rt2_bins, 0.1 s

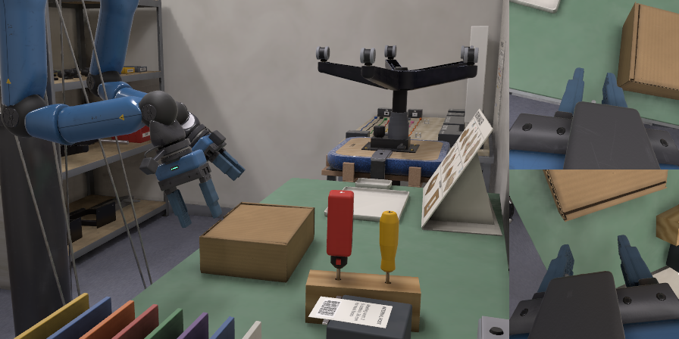R 446 -227 137, 37 1 -93, 93 -1 37, 61. L 391 154 138, 77 2 -64, 3 -100 0, 28. Base. Camera 892 -1296 486, -29 93 -22, 96 30 0

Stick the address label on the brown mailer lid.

0 134 111 125 127 127 127 89 128 128 128 128 128 128 179 128 128 128
